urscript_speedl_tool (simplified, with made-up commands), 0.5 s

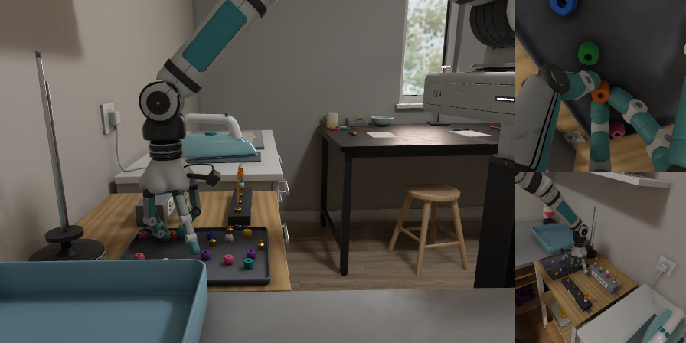R -172 294 708, 0 100 0, -97 0 -24, 12, tips 0 -14 146, 105 -34 136, 8 12 146, -8 12 146, -104 -34 136. Base. Camera 313, 0 24 97, 100 2 0

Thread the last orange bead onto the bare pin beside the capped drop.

speedl(in_tool([-0.066, -0.064, -0.094, 0.00, 0.00, 0.10]), a=5)
rq_move(255)
set_thumb([0.000, 0.000, 0.000])
set_index([-0.004, 0.001, 0.003])
set_middle([0.000, 0.000, 0.000])
set_ring([0.000, 0.000, 0.000])
set_little([0.020, 0.006, 0.011])
set_base([0.000, 0.000, 0.000])
